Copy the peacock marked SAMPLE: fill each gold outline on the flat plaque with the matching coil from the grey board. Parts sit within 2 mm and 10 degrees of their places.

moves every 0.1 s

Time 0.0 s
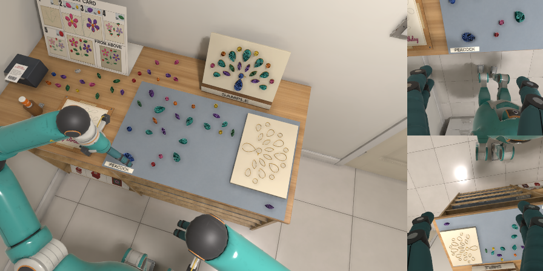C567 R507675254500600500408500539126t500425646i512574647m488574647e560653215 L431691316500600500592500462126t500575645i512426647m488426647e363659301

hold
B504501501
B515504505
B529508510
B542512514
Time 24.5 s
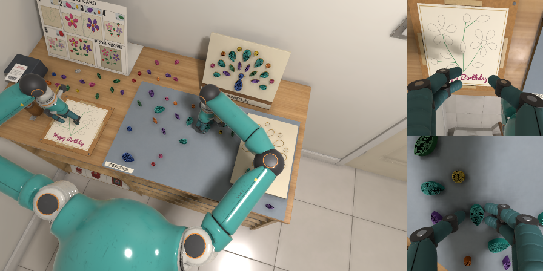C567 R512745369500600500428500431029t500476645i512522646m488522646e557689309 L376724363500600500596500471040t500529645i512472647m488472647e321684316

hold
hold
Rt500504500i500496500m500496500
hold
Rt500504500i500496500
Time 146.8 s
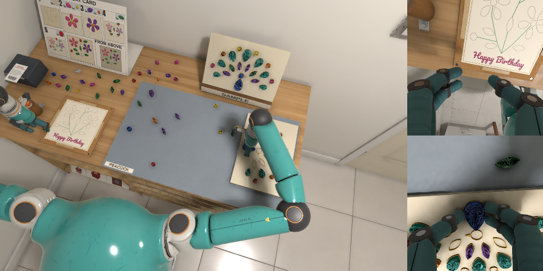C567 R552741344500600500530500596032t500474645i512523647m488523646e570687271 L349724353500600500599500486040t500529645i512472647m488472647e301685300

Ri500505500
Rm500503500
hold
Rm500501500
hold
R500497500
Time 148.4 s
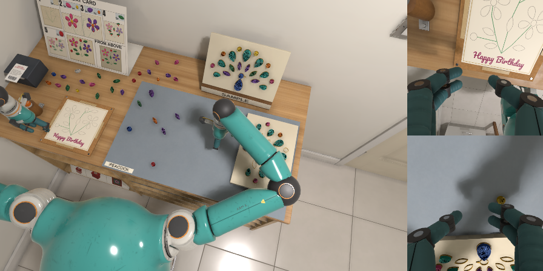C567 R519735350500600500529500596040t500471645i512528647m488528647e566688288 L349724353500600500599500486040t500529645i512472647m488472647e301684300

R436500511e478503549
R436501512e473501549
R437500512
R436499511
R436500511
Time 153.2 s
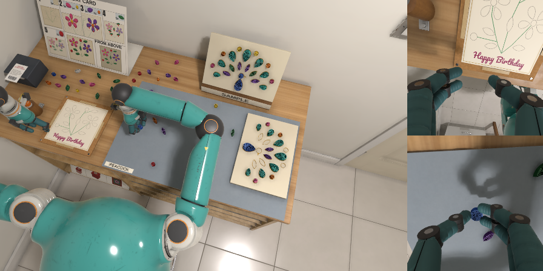C567 R445735362500600500528500596011t500485645i512512646m488515646e512687338 L349724353500600500599500486040t500529645i512472647m488472647e301685300

R562499488500500500500e558500478
R564500487e559501472
R564500488e554501468
R564501488e551500463
R564500488
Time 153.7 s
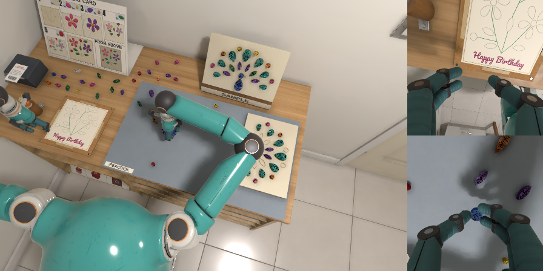C567 R480735356499600500528500596011t500485645i512512646m488515646e542688322 L349724353500600500599500486040t500529645i512472647m488472647e301684299

R564500488
R564500487
R563500487
R564500488
R564500488
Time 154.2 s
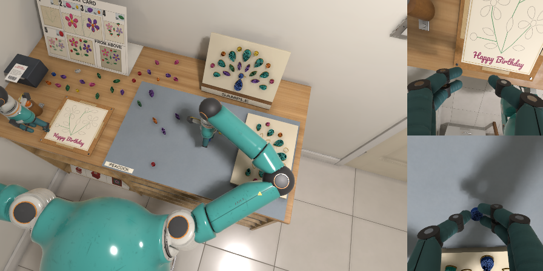C567 R515735349499600500528500596011t500485645i512512646m488515646e563689296 L349724353500600500599500486040t500529645i512472647m488472647e301684299

R564500488
R563500488
R562500488
R560500488
R556500489
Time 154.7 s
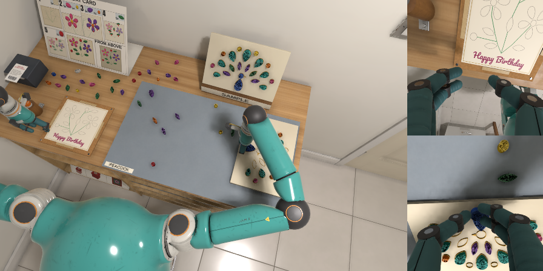C567 R549735342499600500528500596011t500485645i512512646m488515646e569686272 L349724353500600500599500486040t500529645i512472647m488472647e301684299

R548502491
R536505494
R523509496
R511511498
R504507500
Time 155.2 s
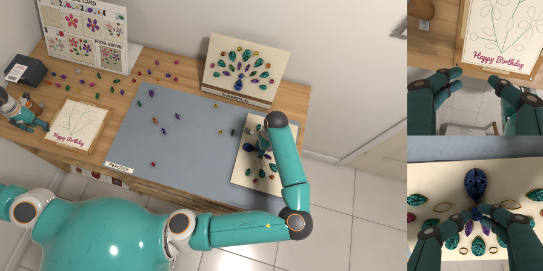C567 R564739340500600500528500596011t500485645i512512646m488515646e570685265 L349724353500600500599500486040t500529645i512472647m488472647e301684299

hold
hold
hold
R499503500
R499506500
R499505500
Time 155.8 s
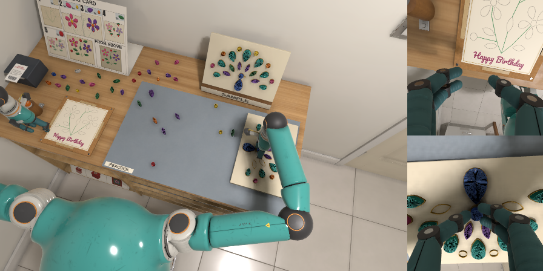C567 R564740340500600500528500596011t500485645i512512646m488515646e570685265 L349724353500600500599500486040t500529645i512472647m488472647e301684300

R500503500
R500502500
R500502500
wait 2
Rt500502499i500499500m500497499
Rt500499500i500499500m500499500
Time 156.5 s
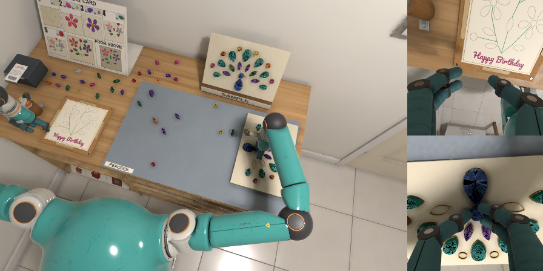C567 R564741340500600500528500596011t500485645i512512646m488515646e570685265 L349724353500600500599500486040t500529645i512472647m488472647e301684300

Rt500498500i500501500m500502500
Rt500498500i500503500m500503500
Rt500498500m500502500
hold
R500501500
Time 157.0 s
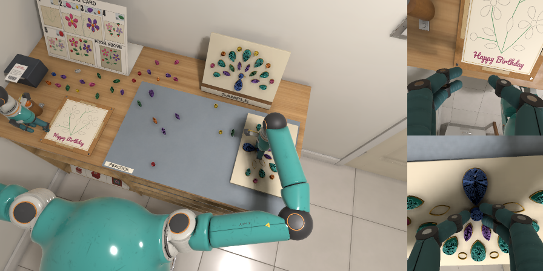C567 R564741340500600500528500596015t500484644i512515646m488517647e570685265 L349724353500600500599500486040t500529645i512472647m488472647e301684300

Rt500498501
hold
Rt500497501
hold
R500500500t500493501i500503500m500503500
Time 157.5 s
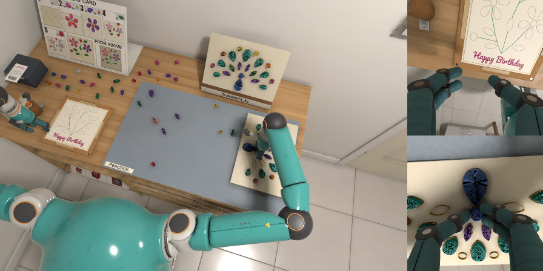C567 R564741340500600500528500596015t500484645i512515646m488517647e570685265 L349724353500600500599500486040t500529645i512472647m488472647e301684300

R500498500t500492501
R500493500m500502500
R500488500t500499500i500502500
R496487502501501500500i500502500
R489489506500502500500t500502500
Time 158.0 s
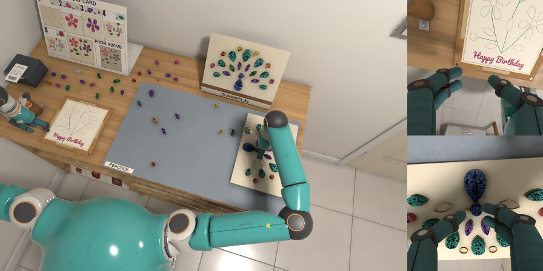C567 R563737340500600500529500596025t500477645i512519646m488520647e570685266 L349724353500600500599500486040t500529645i512472647m488472647e301684300

R478492512500505500500
R468496519500510500500
R460499524500515500500e496504533
R454500526500517500500
R454499526500518500500
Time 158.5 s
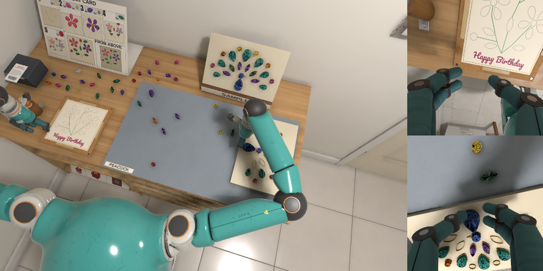C567 R544735351500600500548500588024t500479645i512520646m488520647e568687280 L349724353500600500599500486040t500529645i512472647m488472647e301684300

R458501524500519500500
R464502521500518500500
R470504517500515501500
R479506512500510501500
R489509506500505500500
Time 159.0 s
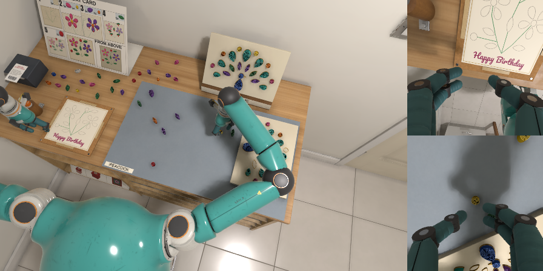C567 R526736361500600500571500571024t500479645i512520646m488520647e563690297 L349724353500600500599500486040t500529645i512472647m488472647e301684300

R495509503500502500500
hold
hold
hold
R500506500t500502500i500499500m500498500
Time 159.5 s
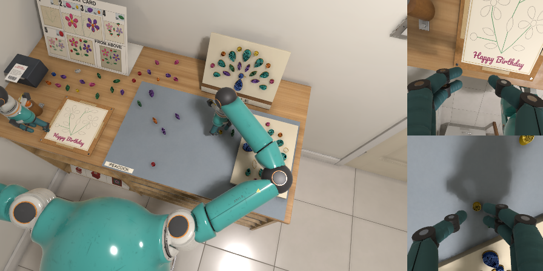C567 R525739362500600500572500569024t500479645i512520646m488520647e562691298 L349724353500600500599500486040t500529645i512472647m488472647e301684300

R500513501t500505498i500497499m500496498
R500514501t500501500i500499500m500498500
R500511500t500504499i500497499m500496499
R500508500t500499500i500501500m500501500
R500505500t500503499i500498499m500498499
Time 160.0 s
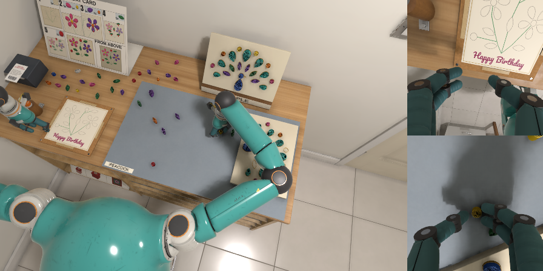C567 R525745362500600500572500569017t500482645i512517646m488516646e563693298 L349724353500600500599500486040t500529645i512472647m488472647e301685300

R500503500t500499501i500500501m500502501
Rm500501501
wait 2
Rt500504500i500496500m500496500
Rt500505500i500495500m500495500
Rt500505500i500495500m500495500
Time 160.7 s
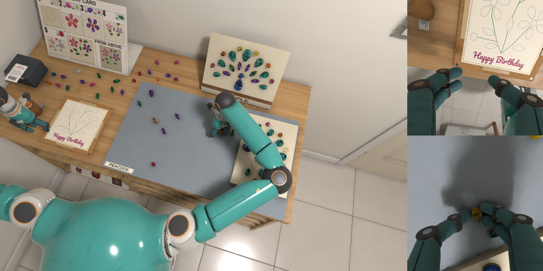C567 R525745362500600500572500569014t500484645i512515647m488515647e563693298 L349724353500600500599500486040t500529645i512472647m488472647e301685300

Rt500505500i500495500m500495500
Rt500505500i500495500m500495500
Rt500501500i500498500m500495500
Rt500502499i500498499m500498499
Rt500506497i500496498m500496498
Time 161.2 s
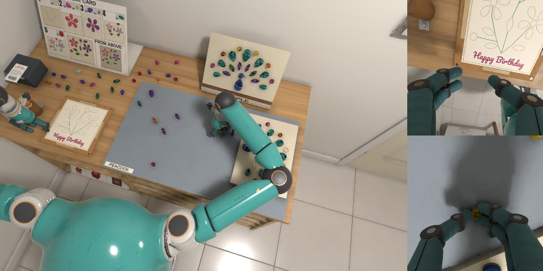C567 R525745362500600500572500569008t500486646i512512647m488511647e563693298 L349724353500600500599500486040t500529645i512472647m488472647e301684300

R500500500
R500498500
R500495499
R500490499m500496498
R501487499500501500500
